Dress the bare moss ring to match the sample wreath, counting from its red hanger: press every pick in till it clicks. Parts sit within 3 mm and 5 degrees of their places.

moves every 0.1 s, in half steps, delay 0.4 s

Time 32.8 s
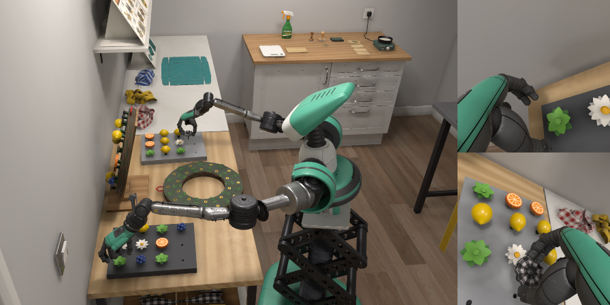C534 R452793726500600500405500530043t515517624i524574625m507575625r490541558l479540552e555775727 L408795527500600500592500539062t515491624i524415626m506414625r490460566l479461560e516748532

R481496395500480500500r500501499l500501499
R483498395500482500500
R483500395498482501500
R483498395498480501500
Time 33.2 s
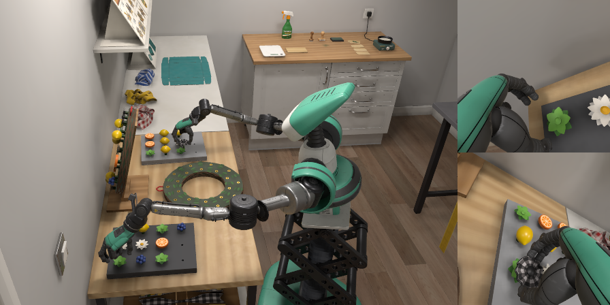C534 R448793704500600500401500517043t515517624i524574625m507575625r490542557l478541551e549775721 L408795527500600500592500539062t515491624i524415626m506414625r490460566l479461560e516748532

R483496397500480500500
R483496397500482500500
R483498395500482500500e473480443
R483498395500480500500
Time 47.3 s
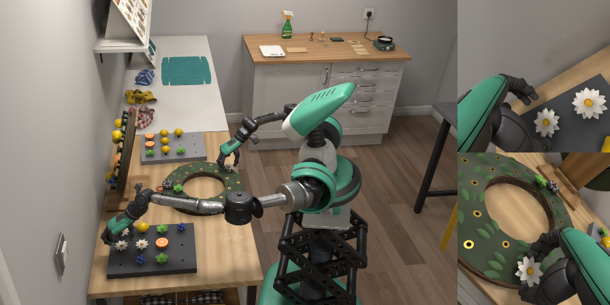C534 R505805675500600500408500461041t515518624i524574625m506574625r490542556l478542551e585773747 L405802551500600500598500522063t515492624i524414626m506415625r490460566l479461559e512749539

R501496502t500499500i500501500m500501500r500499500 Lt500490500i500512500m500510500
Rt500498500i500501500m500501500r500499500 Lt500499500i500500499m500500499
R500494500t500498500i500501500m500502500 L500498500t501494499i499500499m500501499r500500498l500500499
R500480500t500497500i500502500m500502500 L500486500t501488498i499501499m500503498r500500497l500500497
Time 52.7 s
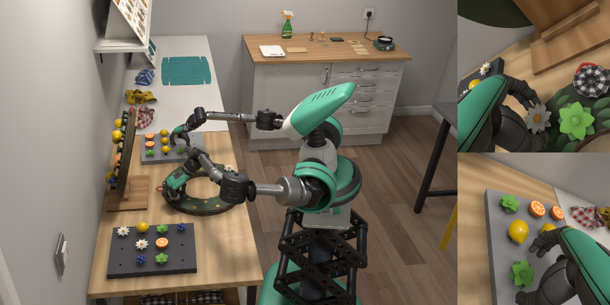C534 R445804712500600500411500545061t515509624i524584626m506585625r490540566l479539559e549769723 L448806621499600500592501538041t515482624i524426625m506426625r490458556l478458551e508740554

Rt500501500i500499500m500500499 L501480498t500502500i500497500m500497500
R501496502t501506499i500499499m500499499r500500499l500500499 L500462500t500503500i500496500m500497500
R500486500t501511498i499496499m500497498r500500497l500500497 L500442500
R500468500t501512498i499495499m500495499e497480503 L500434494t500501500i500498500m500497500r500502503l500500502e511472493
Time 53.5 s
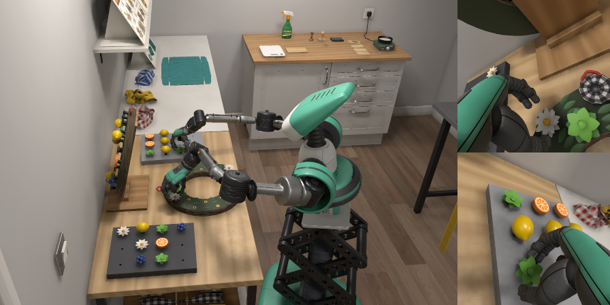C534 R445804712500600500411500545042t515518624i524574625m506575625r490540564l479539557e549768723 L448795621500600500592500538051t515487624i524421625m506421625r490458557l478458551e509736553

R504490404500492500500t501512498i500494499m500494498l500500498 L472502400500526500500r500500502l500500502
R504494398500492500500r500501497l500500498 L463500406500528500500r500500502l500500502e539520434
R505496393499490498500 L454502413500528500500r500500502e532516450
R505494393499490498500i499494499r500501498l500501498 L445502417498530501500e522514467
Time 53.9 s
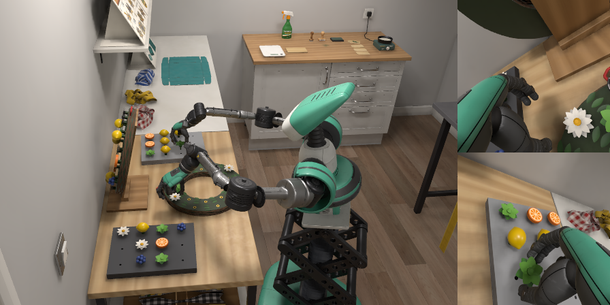C534 R445794705500600500410500544041t515518624i524573626m506574626r490540561l479540555e547765721 L446793604500600500597500525062t515492624i524415625m506415625r490459562l479460558e515738537

R505496391500490500500 L433504425498530501500r500500502
R503496392500490500500 L423502433501528502500
R505498393498492501500r499501499l500501499 L415502444501528502500
R504496398498492501500e479490450 L411502453499526502500
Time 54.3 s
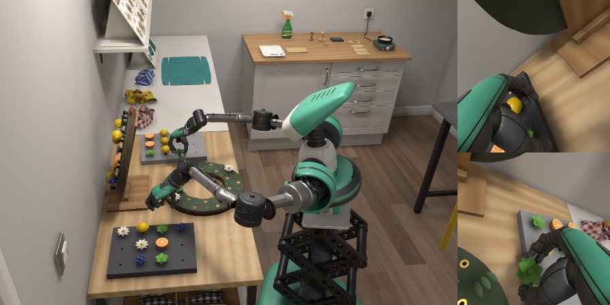C534 R446793684500600500408500538041t515518624i524573626m506574625r490541558l479541552e542764714 L436793586500600500600500505062t515492624i524415625m506415625r490459565l479461559e522741526

R505498416500492500500 L410502466498526501500
R503496439500494500500 L410500474498524501500
R502498468 L424504485501518502500
R501498489 L444506492501512502500
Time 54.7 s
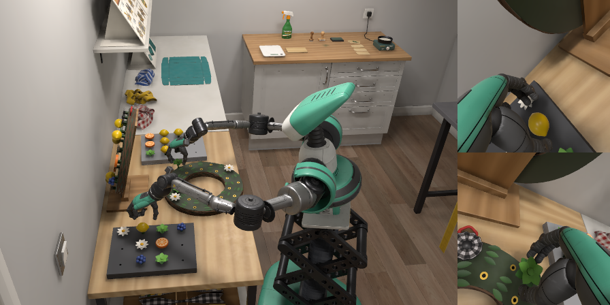C534 R447793662500600500405500532041t515518624i524573626m506574625r490542556l478542551e538764704 L419794574500600500599500485062t515492624i524415625m506415625r491459566l479460559e518745530

L471506499
R502498499
L501500502
hold
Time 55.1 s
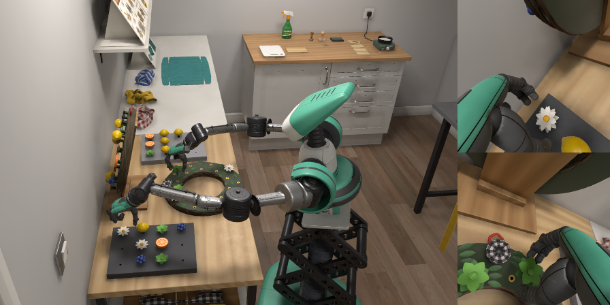C534 R447792653500600500405500530041t515518624i524573626m506574625r490542556l478542551e536763699 L404795570501600500596500471062t515492624i524415625m506415625r491459566l479460559e509749546

R500502500
R499514498
R501530496
R503534495
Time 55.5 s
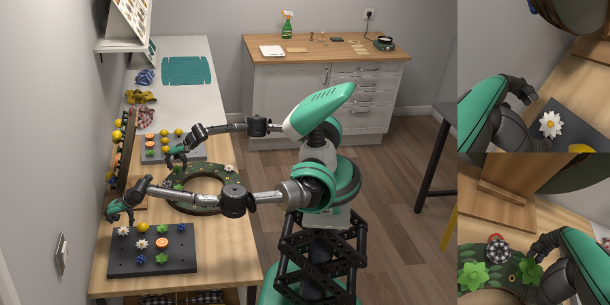C534 R447792653500600500405500530041t515518624i524573626m506574625r490542556l478542551e536763699 L403795570500600500596500471062t515492624i524415625m506415625r491459566l479460559e508750548

R502528499
R499518504
R500514506
R499512504
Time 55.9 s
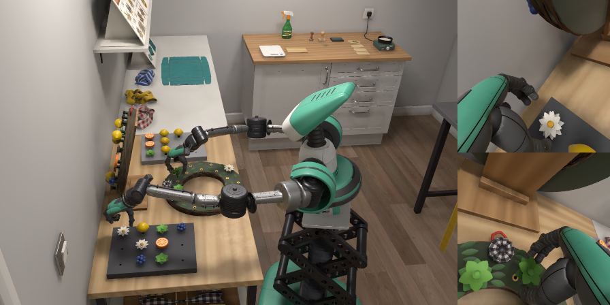C534 R447797653500600500404500530041t515518624i524573626m506574625r490542556l478542551e536765699 L402795570500600500596500471062t515492624i524415625m506415625r491459566l479460559e508750548

R499508502
R498506501
R500504500
R502502499
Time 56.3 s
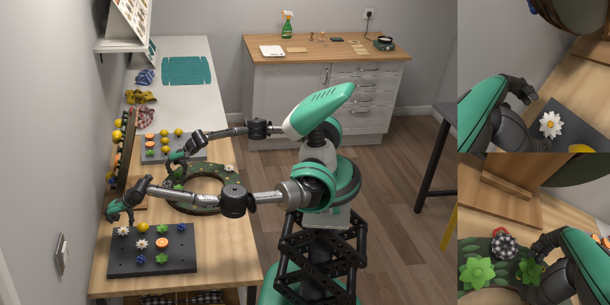C534 R447800654500600500405500530041t515518624i524573626m506574625r490542556l478542551e537767700 L402795570500600500596500471062t515492624i524415625m506415625r491459566l479460559e508750548

R502500499
hold
hold
R502508499 L502516501
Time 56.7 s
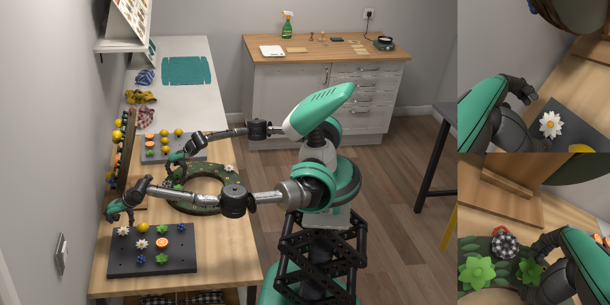C534 R447801654500600500404500530041t515518624i524573626m506574625r490542556l478542551e537768700 L402795570500600500596500471062t515492624i524415625m506415625r491459566l479460559e508750548

R502518499 L505532503
R502524499 L504544501
R501524498 L502540499t500497500i500504500m500503500
R502516499 L501528498t500491500i500509500m500508500
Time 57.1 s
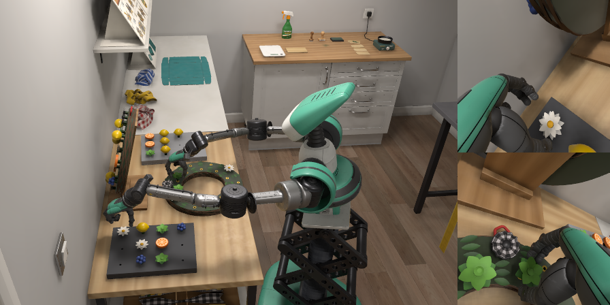C534 R447802653500600500405500530041t515518624i524573626m506574625r490542556l478542551e537768700 L403796570500600500596500471062t515492624i524415625m506415625r491459566l479460559e508750548

Rt502510499i499495499m500496499r500501499 L502516499t500488500i500513500m500512500
R502500499t501503500i500499500m500498500r500501500 L500508500t499489500i500512500m500512500
R501494498t500499500i500501500m500500501r500499500 Lt500490500i500507500m500510500
R499492498t500498500i500501500m500501500r500499500 Lt500500499i499500500m500501500
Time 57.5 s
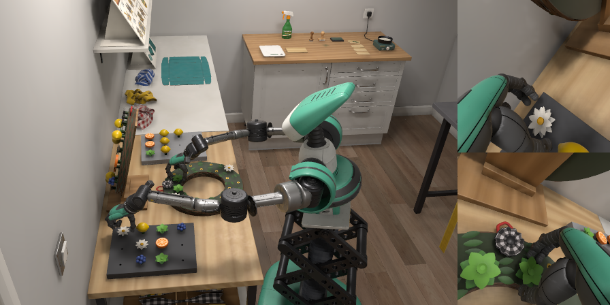C534 R447806653499600500405499530041t515518624i524573625m506574625r490542556l478542551e537770700 L403804571500600500596500471055t516489624i524419625m506418625r491459566l479460559e508753546

R499490498t500498500i500502500m500502500 L500498500t500495499i499500500m500501499r500500499l500500499
R502478499t500498500i500502500m500502500 L501486498t501490498i499503499m500503498r500500497l500500497
R502462499t500496500i500504500m500504500 L502468499t501488498m500505498l501500497
R501442502t500498500r500500501l500500501e494466500 L500446500t501488498i499506499m500507498r499500497e501472502
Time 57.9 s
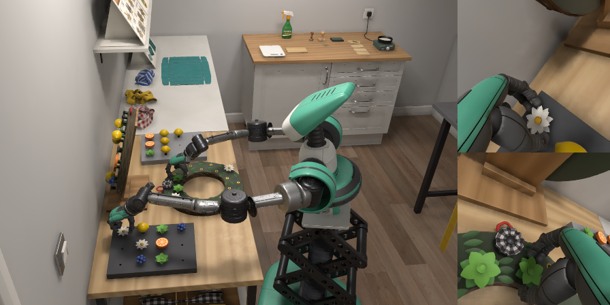C534 R447805653500600500405500530044t515516624i524575626m506575626r490542556l478542551e537770700 L403805571500600500596500471041t515483625i524427625m506426626r491459566l479460559e508754546

R502430506500498500500i500503500r500499504l500499501 L505434505500502500500r499500497l501499498
R509434533500494500500t500495500i500507500m500506500r500499503l501498505 L527432516500512500500l500500498
R516446560500488500500r500499506l500499503 L555440529500520500500i500506499r500500497l500500498
R521450581500486500500l501498505 L575450542500526500500l500500498
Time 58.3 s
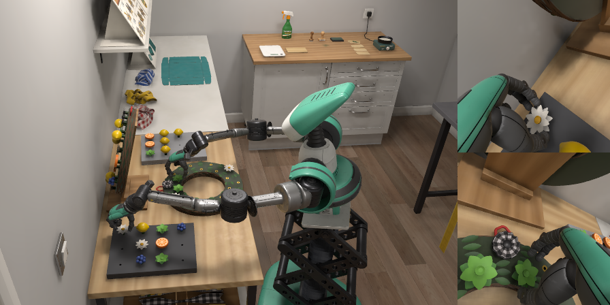C534 R447798653500600500404500530051t515513624i524578626m506579626r490542556l478542551e536766700 L403800570500600500596500471040t516482624i524427625m506425625r490459563l479460557e509751546

R521450588500486500500r500500504l501499504 L585462548500530500500r500499497l500499498
R520450590500486500500r500500502 L590482553500534500500e537490443
R515454589499486498500r500500502l500500502 L594498552499536498500t500489498r500499498l500499498
R513454590499488498500r500500502 L597506553501536498500
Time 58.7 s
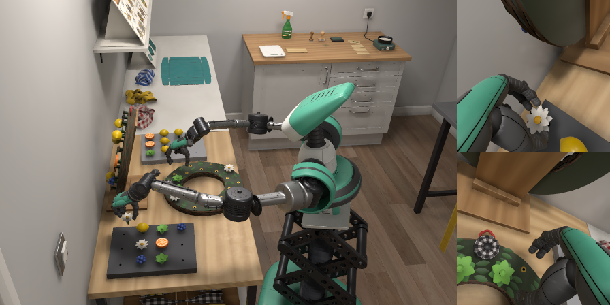C534 R450786663500600500403500523061t515509624i524585626m506585626r490540562l478540555e539762708 L412787575499600500592500460040t516482624i524427625m506426625r490460560l479460554e514745537

R512454592500490500500l500500501e528480544 L597508553501536498500r500499498
R512454592500492500500e529478540 L597508555501536498500
R510456593500492500500e525480533 L597508555499536498500
R508458593500494500500e519480526 L595508554499536498500
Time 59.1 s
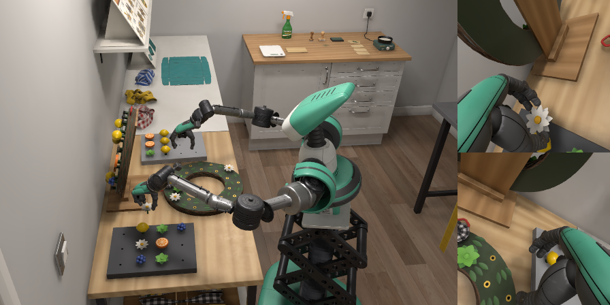C534 R453777682500600500401500514062t515508624i524585626m506585626r490540565l479539559e545760720 L431785586499600500579501439040t515482624i524427625m506426625r490459557l478459552e521745526

R504458594500494500500 L595508554499536498500
R502460595 L595508556501536498500
R502462593 L595508556501536498500
R501470576502498499500 L597508555501536498500
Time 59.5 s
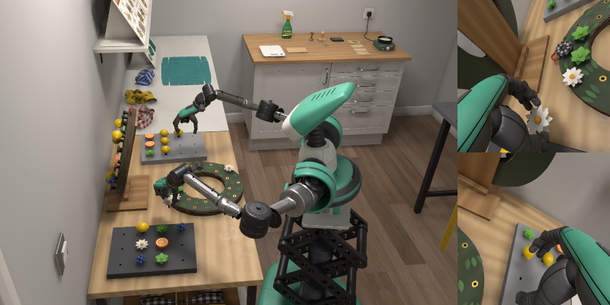C534 R455767701500600500400500508062t515508624i524585626m506585626r490540566l479539559e551756727 L451787596499600499562500421040t515482624i524427625m506426625r490458556l478459551e526746520

R500478556 L597508553500536500500e503500497
R499490529 L597508553500536500500e499494502
R499496511 L595508554499536498500e495494505
L595508556501536498500e490498509
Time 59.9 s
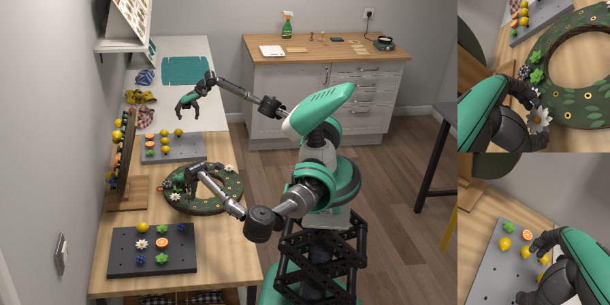C534 R456760719500600500400500506062t515508624i524585626m506585626r490540566l479539559e553752729 L470789607500600500540500408040t515482624i524427625m506426625r490458556l478459551e529748517

L595506556501536498500e487496512
L597508553500536500500
L592506552500534500500
L575506542499528498500
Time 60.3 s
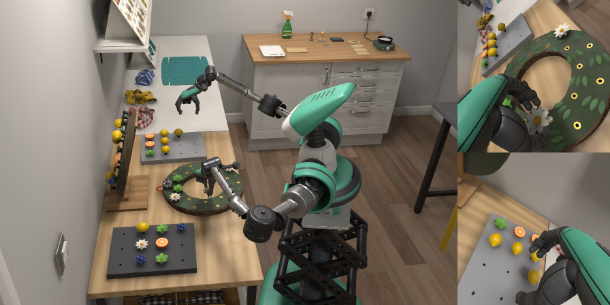C534 R455758723500600500400500505062t515508624i524585626m506585626r490540566l479539559e553750729 L490790618499600500516500401040t515482624i524427625m506426625r490458556l478459551e528747518

L556504531501520498500
L529502517502512499500
L512500505
hold
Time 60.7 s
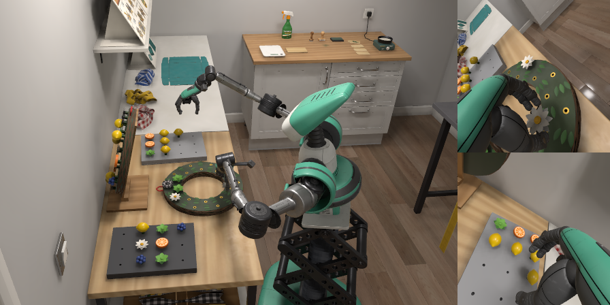C534 R455759723500600500400500505062t515508624i524585626m506585626r490540566l479539559e553751729 L508792628499600499493499400040t515482624i524427625m506426625r490458556l478459551e524746522

hold
L504520499
L506536498
L506538498
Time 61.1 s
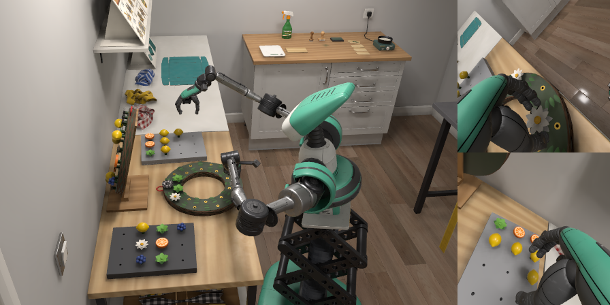C534 R455759723500600500400500505062t515508624i524585626m506585626r490540566l479539559e553751729 L512792630499600500487500401040t515482624i524427625m506426625r490458556l478459551e523746524

L502528499e500502500
L498520501
L497514503
L497510505
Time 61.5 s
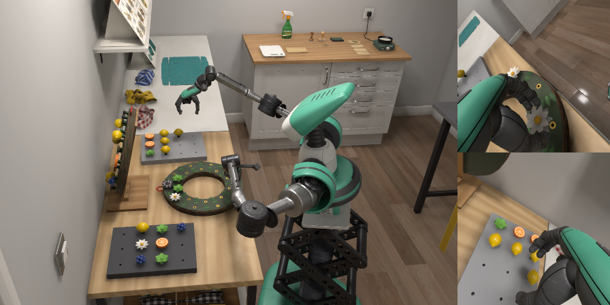C534 R455759723500600500400500505062t515508624i524585626m506585626r490540566l479539559e553751729 L513797630500600500487500401040t515482624i524427625m506426625r490458556l478459551e523748523

L499508502
L499506502
Lt502488499r500499499
L501502502
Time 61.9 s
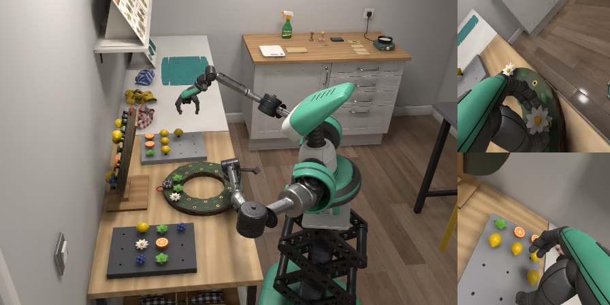C534 R455759723500600500400500505062t515508624i524585626m506585626r490540566l479539559e553751729 L513801630500600500487500401040t515482624i524428625m506426625r490458556l478459551e522748524

hold
hold
L500504500
L500506500
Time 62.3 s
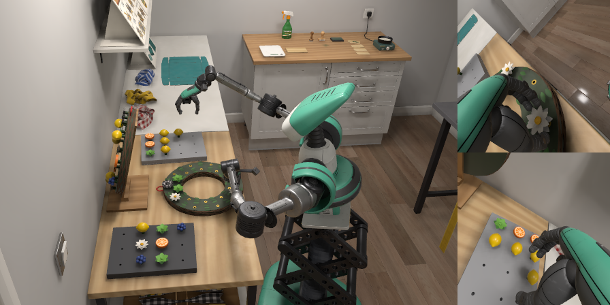C534 R455759723500600500400500505062t515508624i524585626m506585626r490540566l479539559e553751729 L512802630500600500487500401040t516483624i524428625m506427625r490457556l478459551e522749524

L501506502t499488498
hold
hold
hold
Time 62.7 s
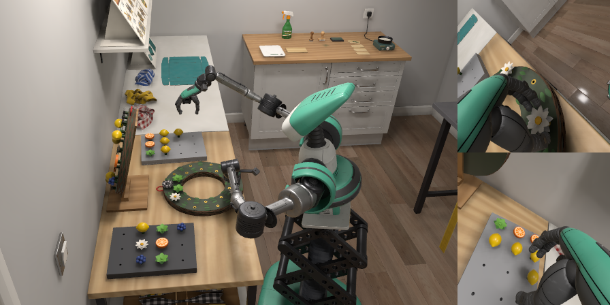C534 R455759723500600500400500505062t515508624i524585626m506585626r490540566l479539559e553751729 L512802630500600500487500401040t517483624i524428625m506427625r490457556l478459551e522749524

R500514508500506500500 L500506500
R501532518500512500500 L500512500
R500556533500518500500 L500520500
R501570543500522500500 L501522502
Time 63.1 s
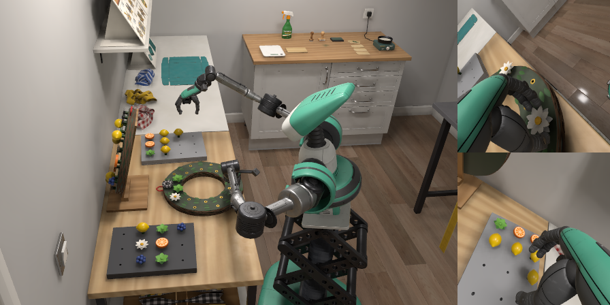C534 R455759723500600500400500505062t515508624i524585626m506585626r490540566l479539559e553751729 L512803630500600500487500401040t516483624i524429625m506427625r490457556l478459551e522749524

R500578548500526500500 L499520502
R500578546500526500500e522530519 Lt500490499i499502500m500503500
R499564537500522500500e518522514 L498502501t500496500i500501500m500501500
R499546527500516500500e515516509 L498494501t499500500i500499500m500499500
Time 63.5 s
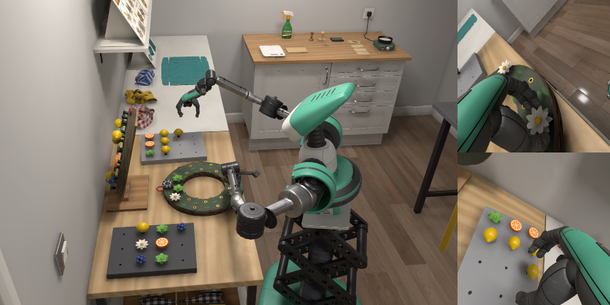C534 R456768729500600500401500517062t515508624i524585626m506585626r490540566l479539559e556756732 L513805630499600500487500401040t516484624i524429625m506428625r490457556l478459551e522750524

R499524513 L498492501t500501500i500499500m500498500
L498492501t500501500i500498500m500498500
R500498500 L500478500t499502500i500497500m500497500
L500462500t499503500i500497500m500497500
